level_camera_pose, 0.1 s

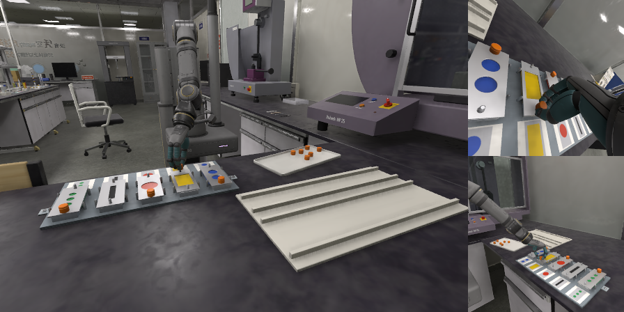R -160 268 654, -1 100 -8, -31 -8 -95, 10, tips 12 28 104, 18 52 105, 3 49 105. Base. Camera 1112, 0 35 94, 100 1 0
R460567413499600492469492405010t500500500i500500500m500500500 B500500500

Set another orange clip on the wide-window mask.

R460568414499600492469492405000t501510497i499492498m500498499
